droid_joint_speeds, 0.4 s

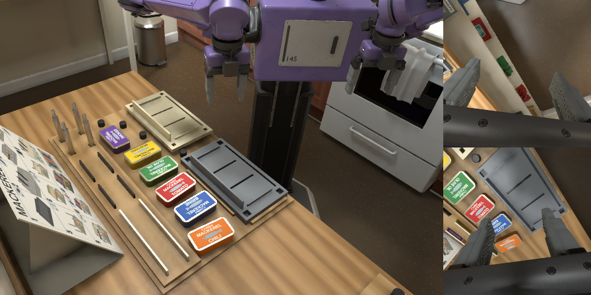R joints 149 66 54 117 -20 -121 78, 403 -281 268, 0 1 -100, -17 99 1, 64. L joints 142 40 69 123 100 100 -138, 345 96 258, 0 0 -100, 0 100 0, 94. Torso joints 749. Base. Camera 1132 -341 757, -74 6 -67, 4 100 4

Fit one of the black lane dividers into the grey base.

[-0.28, 0.44, -0.11, -0.24, -0.59, 0.05, -1.03, 0.72, 0.00, -0.01, 0.00, 0.00, 0.00, 0.00, 0.00, 0.00, 0.000, 0.000, 0.000, 0.000]
